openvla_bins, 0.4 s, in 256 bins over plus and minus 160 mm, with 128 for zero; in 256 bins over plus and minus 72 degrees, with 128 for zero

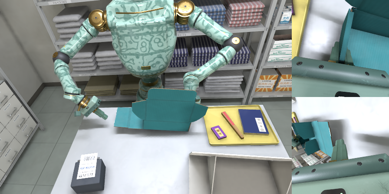R -220 107 1044, 71 61 35, -70 58 41, 0. L 220 120 1035, -6 98 20, -100 -6 0, 9. Base. Camera 827, -11 -74 -66

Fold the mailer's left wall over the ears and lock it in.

165 146 142 127 129 127 0 128 128 128 128 129 126 0 128 128 128
